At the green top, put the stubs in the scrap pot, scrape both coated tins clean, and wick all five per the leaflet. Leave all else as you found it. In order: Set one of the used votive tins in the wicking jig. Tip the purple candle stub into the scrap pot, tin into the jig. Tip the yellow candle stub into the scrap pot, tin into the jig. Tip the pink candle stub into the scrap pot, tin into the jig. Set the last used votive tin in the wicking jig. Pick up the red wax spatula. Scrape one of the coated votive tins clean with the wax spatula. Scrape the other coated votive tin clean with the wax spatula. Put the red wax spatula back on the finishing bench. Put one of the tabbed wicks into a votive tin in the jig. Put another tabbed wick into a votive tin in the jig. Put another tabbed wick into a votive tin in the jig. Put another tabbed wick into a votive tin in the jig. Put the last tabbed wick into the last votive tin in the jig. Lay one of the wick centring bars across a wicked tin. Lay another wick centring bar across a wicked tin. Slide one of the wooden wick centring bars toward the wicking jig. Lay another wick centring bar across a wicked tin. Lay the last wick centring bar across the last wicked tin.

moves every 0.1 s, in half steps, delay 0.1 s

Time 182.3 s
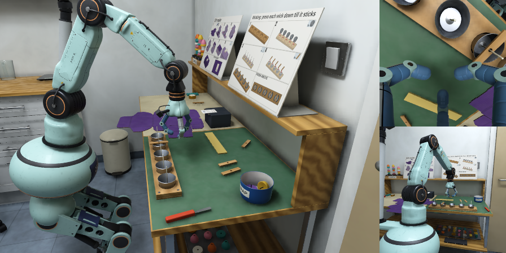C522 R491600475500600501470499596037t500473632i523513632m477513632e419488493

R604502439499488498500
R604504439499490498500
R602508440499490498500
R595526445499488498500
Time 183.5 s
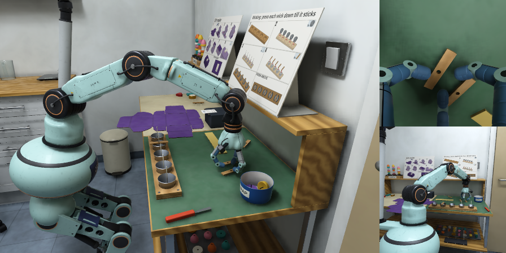C522 R537620448500600500452500588037t500473632i523513632m477513632e458532474

R501500502500500500500
hold
hold
R500502500
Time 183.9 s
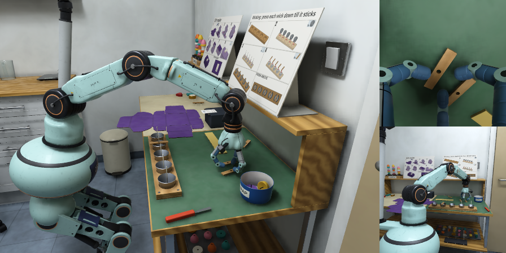C522 R537620448500600500452500588037t500473632i523513632m477513632e458532474

R499506498
R497512499
R498514501
R498516501
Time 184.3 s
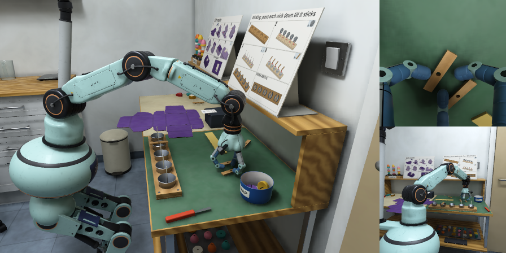C522 R536622448500600500452500588037t500473632i523513632m477513632e458533474

R500516500
hold
hold
R500500500
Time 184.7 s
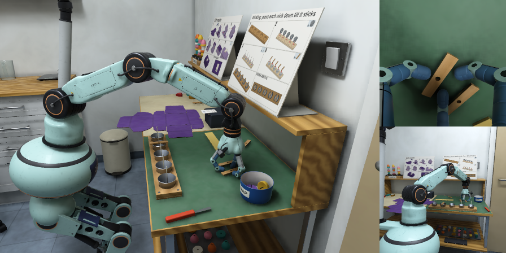C522 R536624448500600500452500588037t500473632i523513632m477513632e458534474

hold
R500502500
R500506500
R500508500
R500510500
R500500500i501500501m499500501
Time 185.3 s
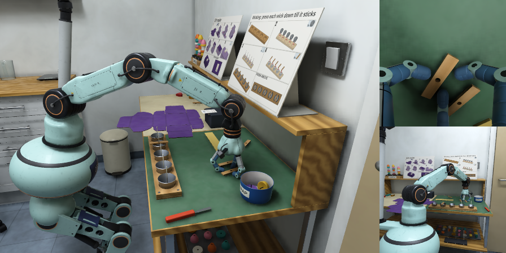C522 R537625448500600500452500588037t500473632i523513632m477513632e459534474

Rt500500501
hold
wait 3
Rt500505500i496498500m504498500
hold
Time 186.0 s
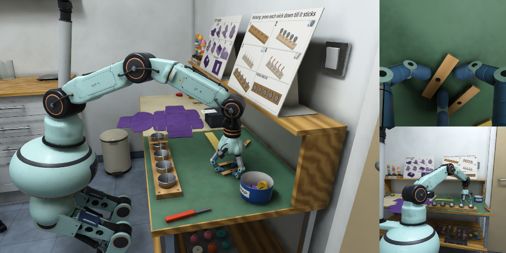C522 R537625448500600500452500588037t500473633i523513633m477513633e459534474

Rt500505500i496498500m504498500
R500502500t500503500i496497500m504498500
Rt500503500i496497500m504498500
Rt500503500i496498500m504498500
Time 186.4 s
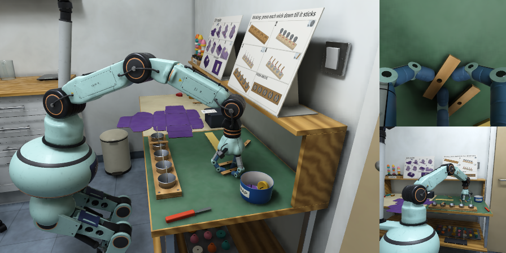C522 R536625448500600500452500588026t500479633i518511633m481511632e459534474

Rt500503500i496498500m504497500
R500504500t500498500i500501500m504497500
Ri501500500m504497500
R500502500t500500499i499499499m501499499
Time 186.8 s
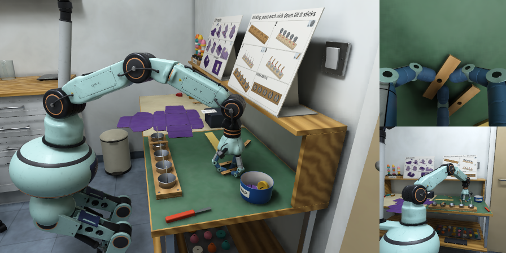C522 R536625448500600500452500588021t500479633i515510632m486509633e459534474

Rt500504498i496497498m502499498
Rt500505498i495496497m502499498
Ri496497498
R500502500t500504499m501497499
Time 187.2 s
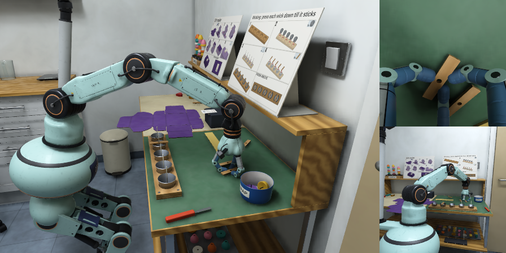C522 R536625448500600500452500588018t500480632i513508631m488509631e459534474

Ri499498500
Rt500503499
Ri498498499m502497499
hold
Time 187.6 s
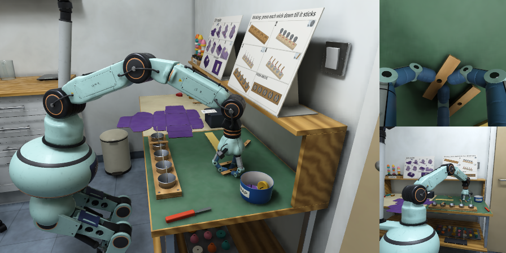C522 R537625448500600500452500588017t500480632i512508631m487508631e459534474

hold
R500498500
R498494501
R494480499500502500500
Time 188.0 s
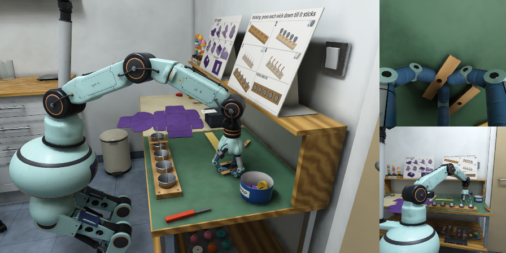C522 R536625448500600500452500588016t500480632i512509631m488508632e459534474

R488462496
R469444490500506500500
R444434482500510500500
R424428477500512500500
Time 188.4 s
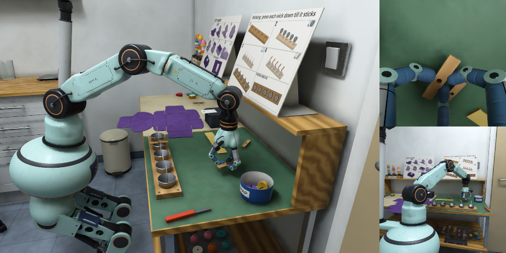C522 R531616446500600500455500589016t500480632i512509631m488508632e455527474

R413430475501514502500
R408444471501514502500
R403460467501514502500i499497498
R395478463501514502500
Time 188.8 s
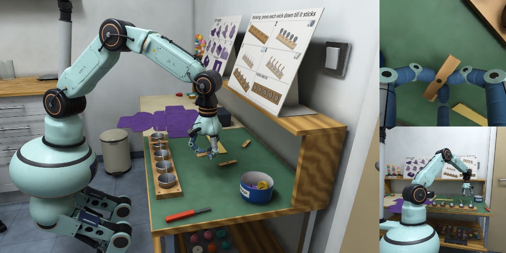C522 R512603440501600500464500593016t500480632i512509631m488508632e442508475

R394492461499514503500
R398498461499514503500
R411500462499514503500t500504498i500497499
R437502468499510503500
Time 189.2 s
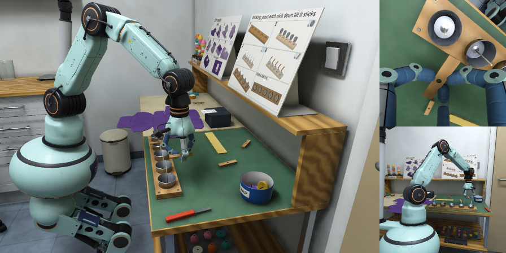C522 R490601432501600500474500597016t500480632i512508631m488508632e429496476

R468504478500506500500
R488504489500504500500i498498499
hold
R500500500499500503500
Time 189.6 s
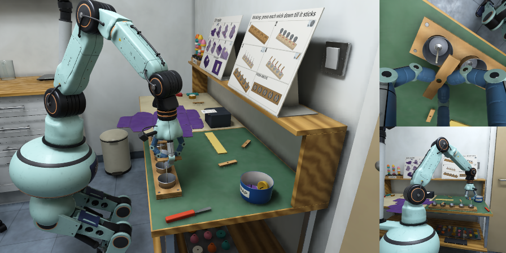C522 R483601428501600500479500598016t500480632i512508631m488508632e425494475

hold
hold
R497502492
R493504486
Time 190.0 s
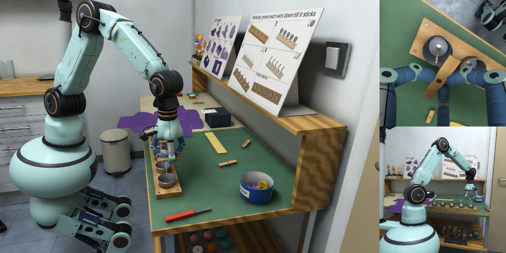C522 R483601428500600500479500598016t500480632i511508631m488508632e425494475

R490508482
R490512485
R493516490
R498516497
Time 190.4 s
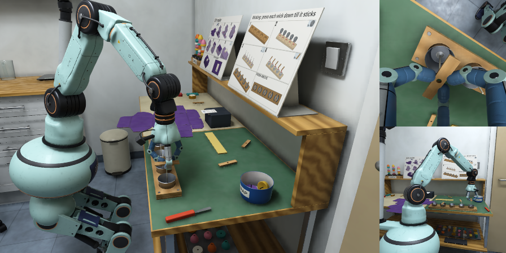C522 R481604425500600500479500598016t500480632i511508631m488508632e425495473

R500514500
R500512500
hold
hold
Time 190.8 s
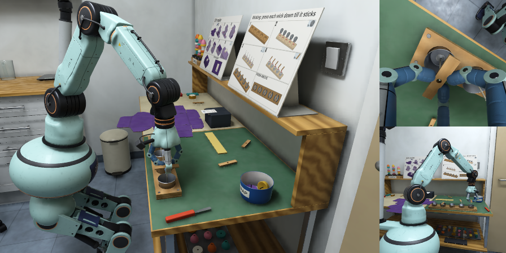C522 R481606425499600500479500598016t500480632i511508631m488508632e427496472

hold
R500512500
R500524500
R500532500
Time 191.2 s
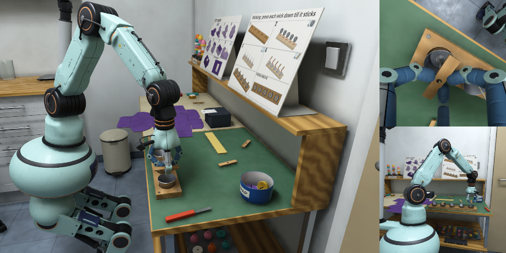C522 R481608425500600500479500598016t500480632i511508631m488508632e427496472

R500532500
R500526500
R500514500
R500506500
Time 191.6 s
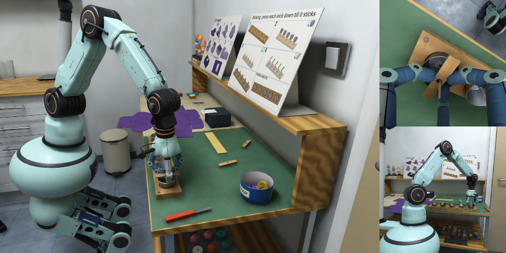C522 R481614424499600500479500598016t500480632i511508631m488508632e429499470

hold
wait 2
Rt500502499i500498499m501499499
R500496500t500501500i499500500m501500500
R500486500t500498500i502501500m498501500
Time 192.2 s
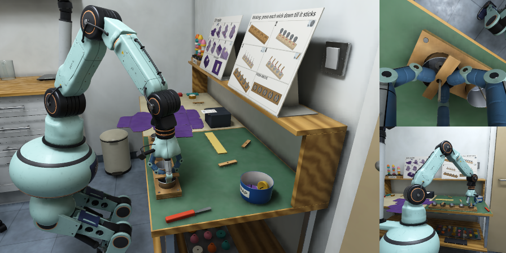C522 R481615424500600500479500598016t500480632i511508631m488508632e430499470

R500476500t500496500i504502500m496502500
R501460502t500491499i511505500m489505500
R509452506500498500500t500491500i511505501m489505501
R531466520500496500500t500497500i508503502m492503501
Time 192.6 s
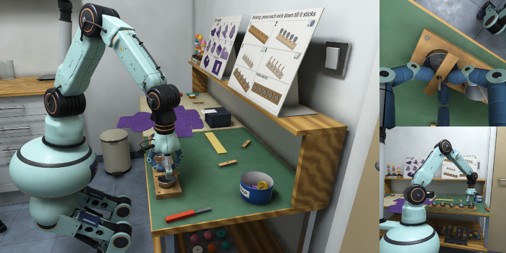C522 R481609425500600500479500598025t500476632i515510631m485510632e428497471

R555488538500494500500
R578510553500492500500
R592526563500490500500
R599534570502488499500
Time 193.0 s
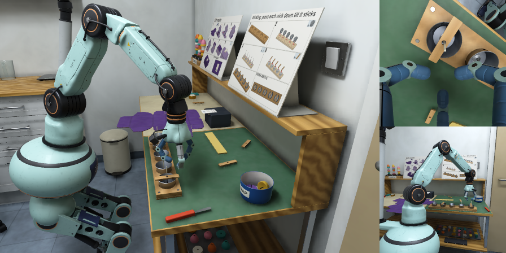C522 R492606432500600500474500597038t500472632i523513633m477513632e431498474

R599534570501488497500
R602532571501490497500
R601532569501490497500
R597532567502490499500
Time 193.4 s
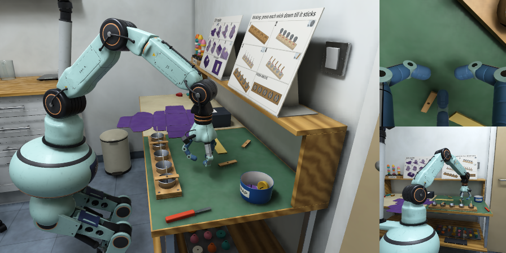C522 R514613447500600500467500594038t500473632i523513633m477513632e443509477

R592532563502490499500
R570524549501492497500
R546516532
R523508516501498497500
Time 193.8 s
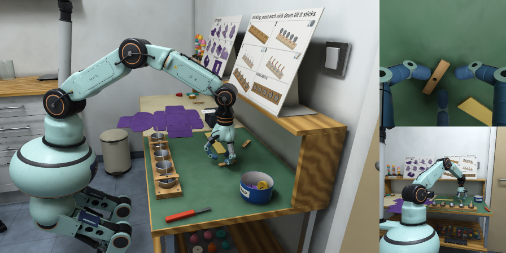C522 R533619460499600500460500592038t500473632i523513633m477513632e455524481

hold
hold
R499498498500500500500
hold
